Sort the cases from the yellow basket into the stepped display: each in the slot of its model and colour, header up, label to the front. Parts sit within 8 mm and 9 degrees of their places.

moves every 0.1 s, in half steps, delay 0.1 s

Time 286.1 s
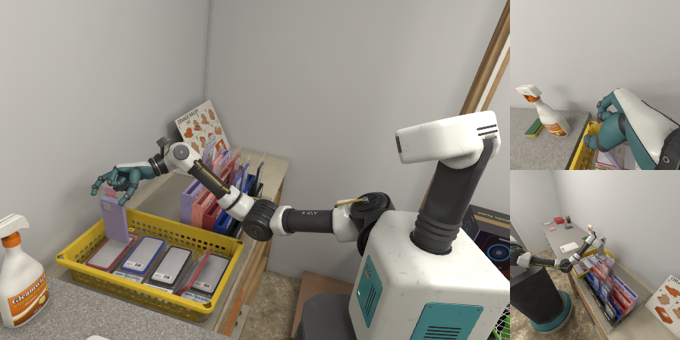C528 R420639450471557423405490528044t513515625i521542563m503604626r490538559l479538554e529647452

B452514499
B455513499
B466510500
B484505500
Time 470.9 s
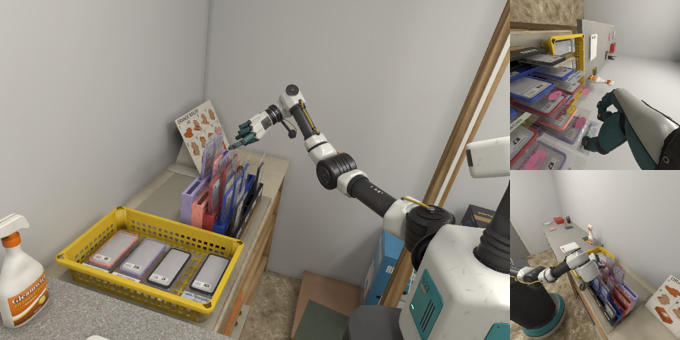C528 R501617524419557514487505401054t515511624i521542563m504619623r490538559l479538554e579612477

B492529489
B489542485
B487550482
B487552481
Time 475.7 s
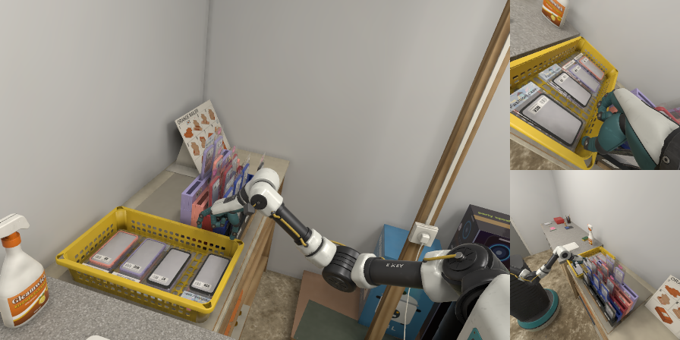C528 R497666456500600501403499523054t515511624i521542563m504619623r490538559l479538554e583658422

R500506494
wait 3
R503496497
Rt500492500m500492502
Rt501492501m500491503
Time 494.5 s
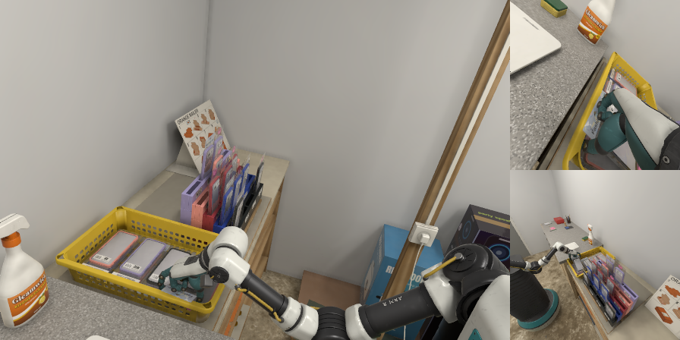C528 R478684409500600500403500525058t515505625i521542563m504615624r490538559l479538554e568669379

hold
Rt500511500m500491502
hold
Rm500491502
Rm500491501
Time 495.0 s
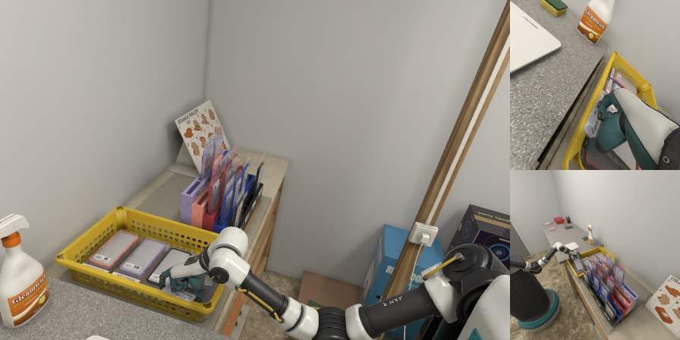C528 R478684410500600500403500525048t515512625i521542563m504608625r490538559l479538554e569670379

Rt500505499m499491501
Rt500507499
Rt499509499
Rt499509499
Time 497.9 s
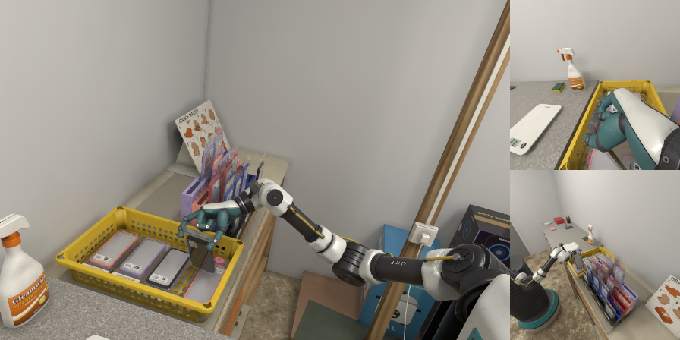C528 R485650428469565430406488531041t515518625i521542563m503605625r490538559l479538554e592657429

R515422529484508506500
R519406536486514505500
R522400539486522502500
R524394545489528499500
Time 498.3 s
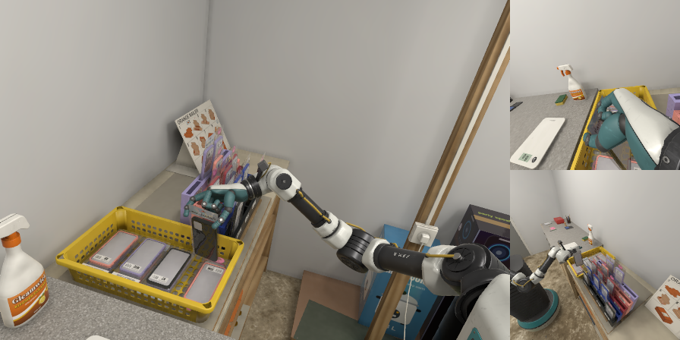C528 R487635434463555425408488537041t515518625i521542563m503605625r490538559l479538554e595650436

R526398547490532498500
R528400550493536498500
R530406551493538498500
R531414553496540498500
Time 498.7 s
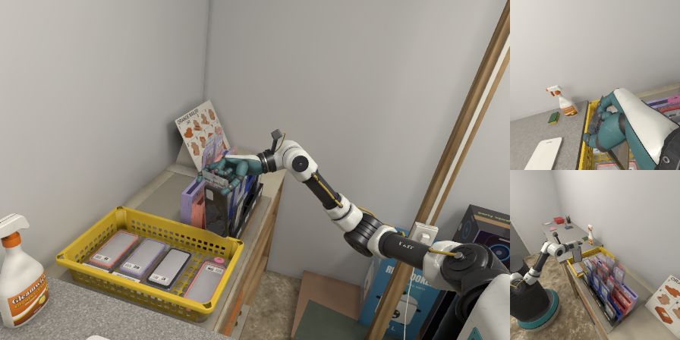C528 R491614444447550432418492557041t515518625i521542563m503605625r490538559l479538554e600641442

R532420554496542498500
R531430556497540500500
R531438558499542501500
R528452561500540503500
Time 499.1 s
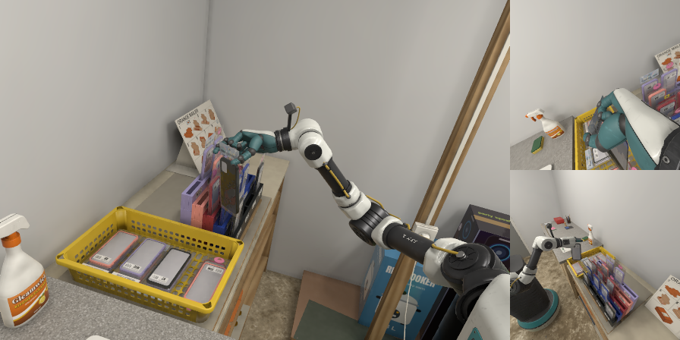C528 R497599457430549448438495578041t515518625i521542563m503605625r490538559l479538554e603634446

R526460565501540504500
R524468572501540507500
R521476575501540507500
R520484576502540509500
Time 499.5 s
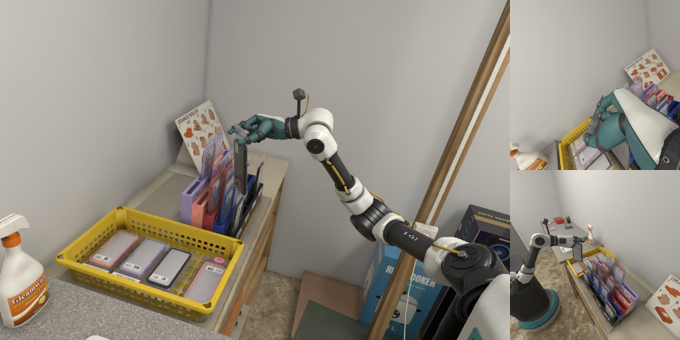C528 R502591471417547469462493592041t515518625i521542563m503605625r490538559l479538554e603632447

R518490575502540511500
R520496576505540514500
R520502579505540514500
R520508579505538514500
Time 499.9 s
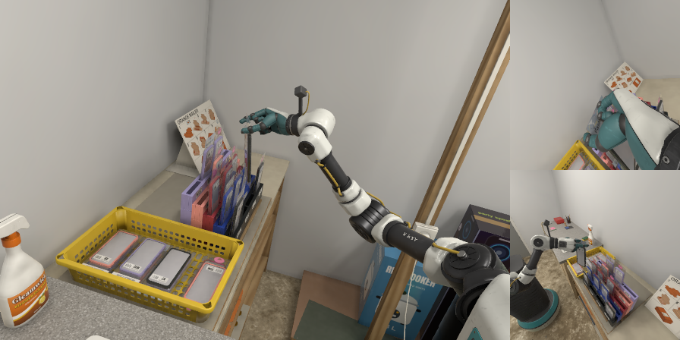C528 R505589489409540495490490599041t515518625i521542563m503605625r490538559l479538554e603633446

R517512576503536516500
R516516566505532514500
R515514556505528514500
R511510539504522510500
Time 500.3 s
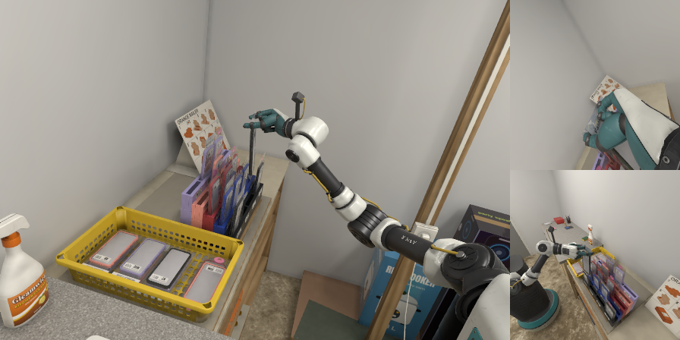C528 R509591506407531519516488598041t515518625i521542563m503605625r490538559l479538554e601636445

R507506523501514507500
R504500510501508504500
hold
hold
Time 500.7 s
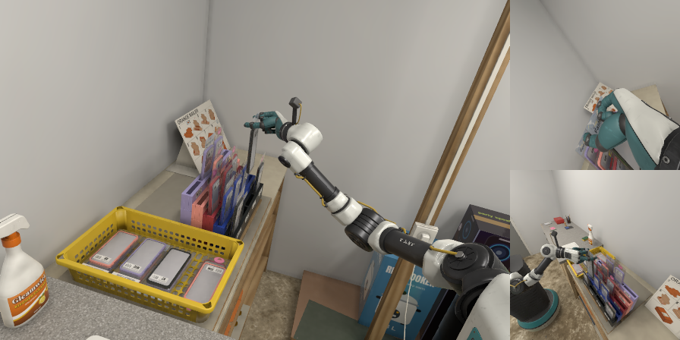C528 R510593513408525530527487595041t515518625i521542563m503605625r490538559l479538554e600639443

R503496497
hold
hold
hold
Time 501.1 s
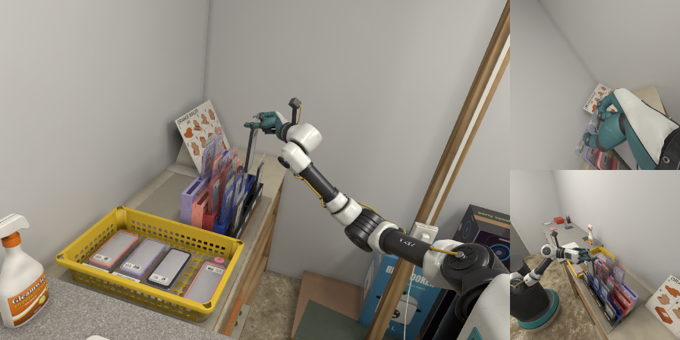C528 R510593513408525530528487595041t515518625i521542563m503605625r490538559l479538554e600639443

R502506496
R500518494
R500538494501500499500
R500556492503500497500
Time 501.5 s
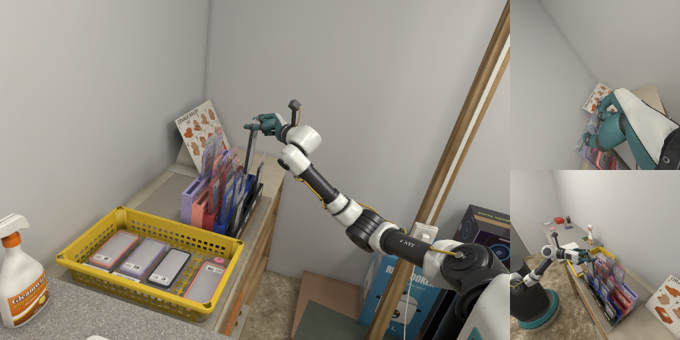C528 R510596513408525530528487595041t515518625i521542563m503605625r490538559l479538554e601639443

R500572492503500497500
R501580489506500497500
R501578489506498497500
R499574487506498497500
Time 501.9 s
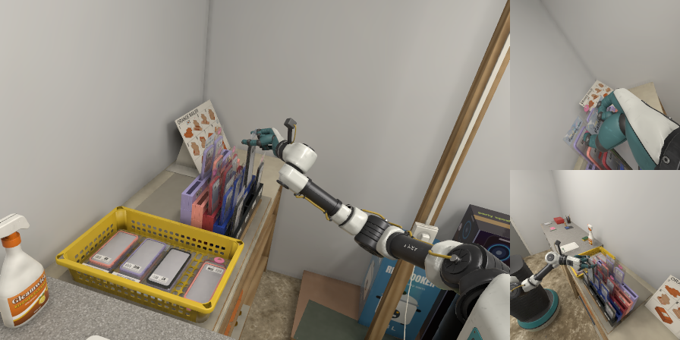C528 R510610512409526531528484595041t515518625i521542563m503605625r490538559l479538554e609644443

R499568490504500499500
R499566490504500499500
R499556493504500499500
R499548493504500499500
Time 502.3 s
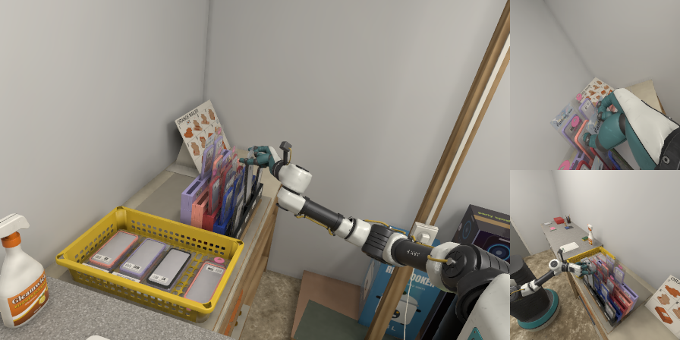C528 R510625510409526531527481594041t515518625i521542563m503605625r490538559l479538554e614649441

R499532493
R502520493
R502506496
R503500497
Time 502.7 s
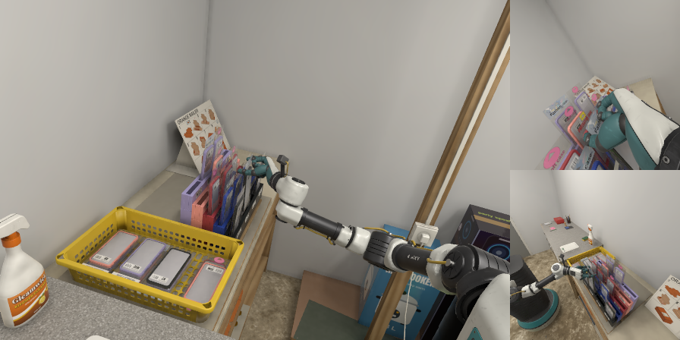C528 R509633509409526532527479594041t515518625i521542563m502605625r490538559l479538554e615653439

hold
hold
R500496497
hold
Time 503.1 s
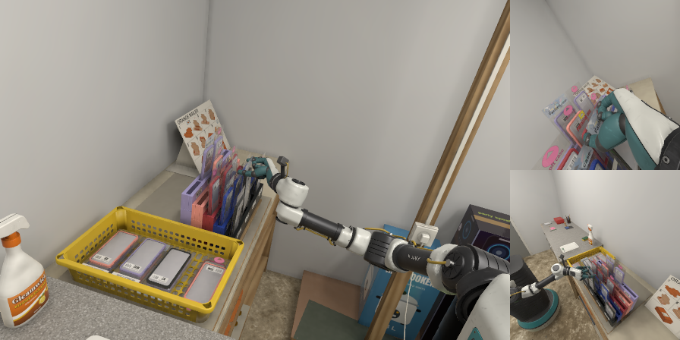C528 R510634509409526532527479594041t515518625i521542563m502605625r490538559l479538554e615653439

hold
hold
R501496499503500500500
R501498499
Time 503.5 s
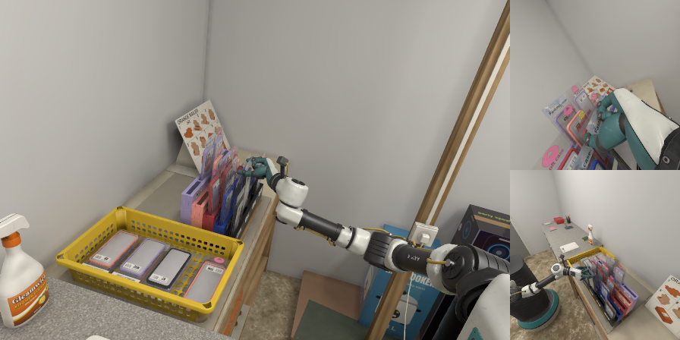C528 R509634509409526532527479594041t515518625i521542563m502605625r490538559l479538554e615653439

R501504499
R500508497
R500508497
R502508496
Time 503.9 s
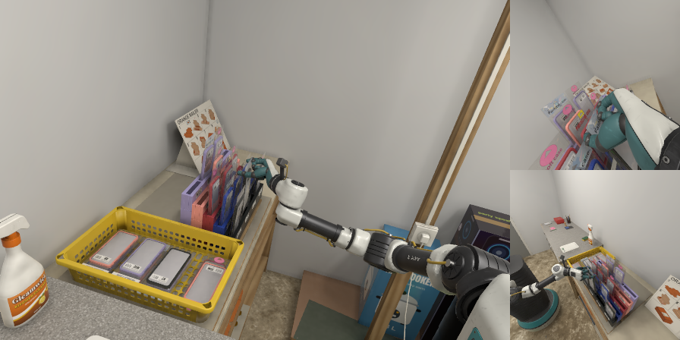C528 R509635509409526532527478594041t515518625i521542563m502605625r490538559l479538554e615653438

R502506496
R502504493
R500502494497502500500
R501504499496500501500
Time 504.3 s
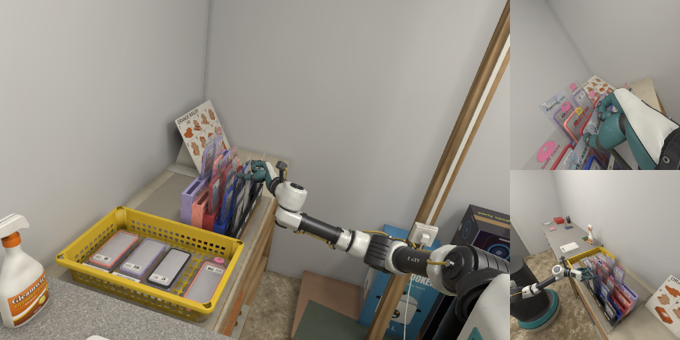C528 R509637509409526532527478594041t515518625i521542563m502605625r490538559l479538554e615654438

R501502504494500503500
R504504507494500503500
R504502507494500503500
R505502509494500500500
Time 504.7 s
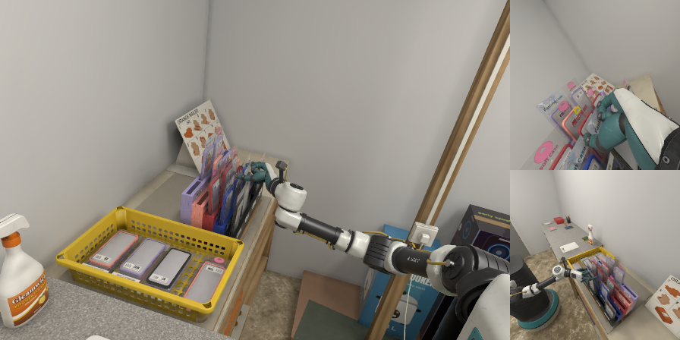C528 R509639510409526532528482594041t514518624i521542563m503605625r490538559l479538554e615655438

R505502509494500500500
R504502507496500501500
R503504506496500501500
R503504503
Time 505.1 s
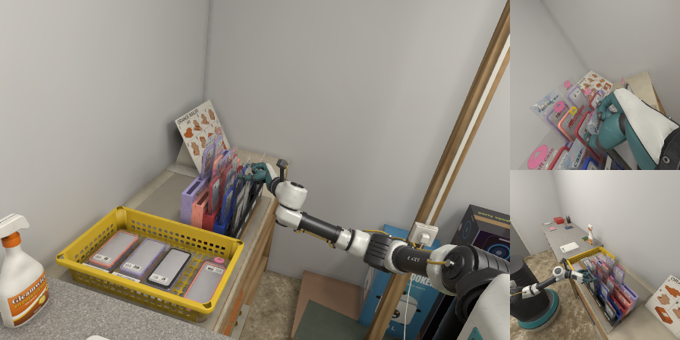C528 R510640512408526530527486595041t514518624i521542563m503605625r490538559l479538554e615654438

R503506503499500501500
R504506502
R506506497
R507506496
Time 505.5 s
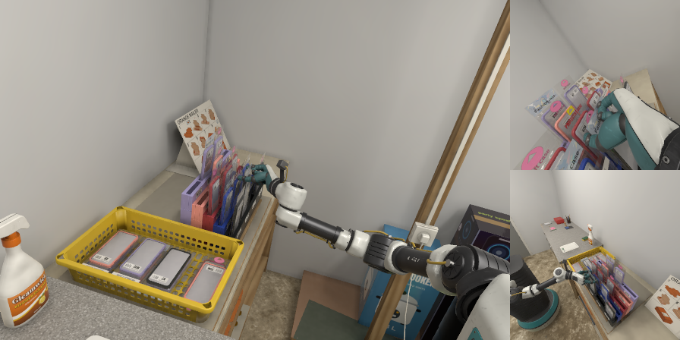C528 R510642513408526530528487595041t514518624i521542563m503605625r490538559l479538554e615654438

R507506496
R507504496
R509506495
R509506495
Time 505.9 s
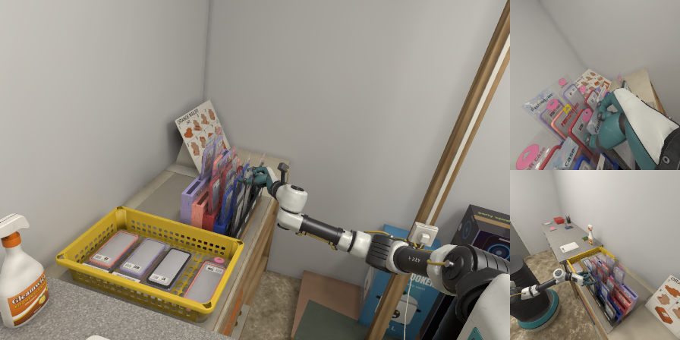C528 R511644513408526530528487595041t515518625i521542563m503605625r490538559l479538554e617654438

R500496497t499497500
Rt496495499
Rt495493499
Rt495497499
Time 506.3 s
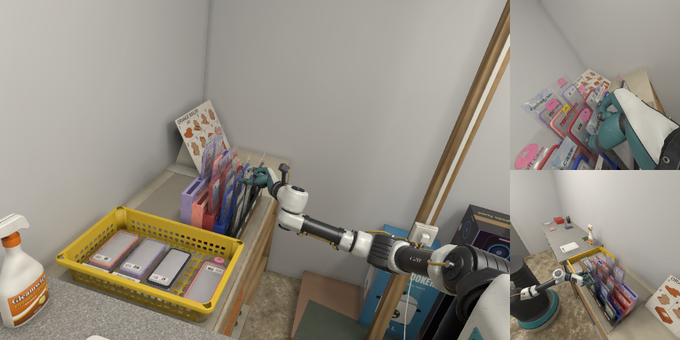C528 R512644513408526530528487595044t516514625i521542563m503604626r490538559l479538554e617654438

Rt495500499
Rt495504499
hold
R502502496
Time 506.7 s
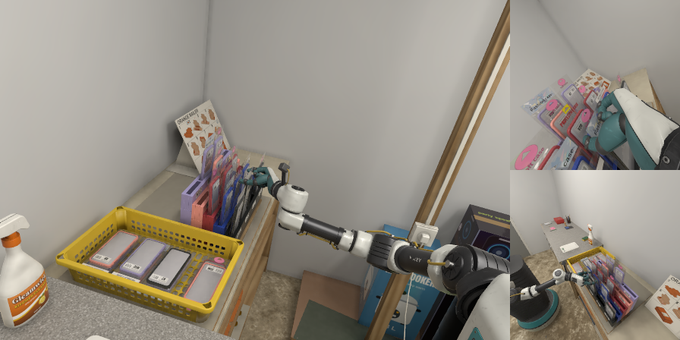C528 R512644513408526530528488595043t514514624i521542563m503602626r490538559l479538554e617654438

R504506496500500500500
R507510496
R507512496
R500496497500500500500t498500502
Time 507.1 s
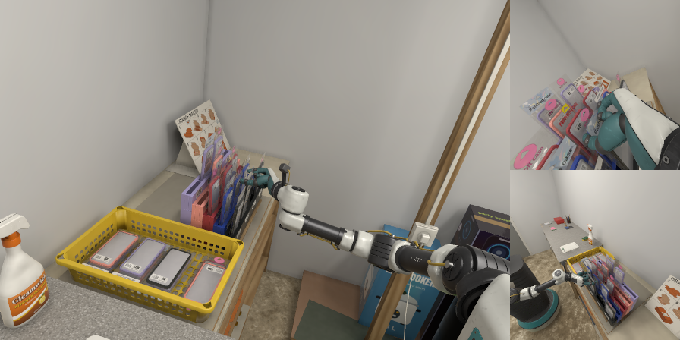C528 R513645513408526530528488595041t516516624i521542563m503603626r490538559l479538554e618654439

Rt497501502
Rt502504502
Rt504508501
Rt505511500
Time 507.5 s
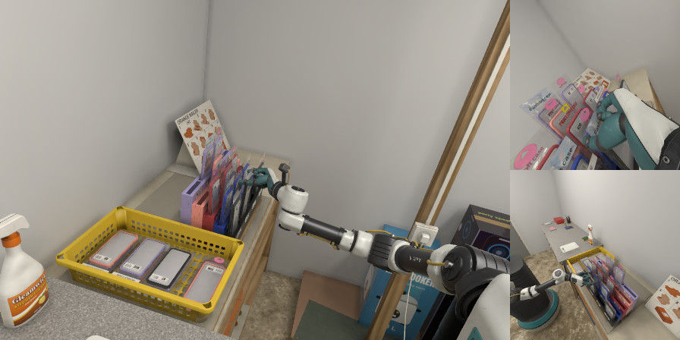C528 R512645513408526530528488595045t514513626i521542563m503603626r490538559l479538554e618654439

Rt505512498
hold
R503498497
R506502497
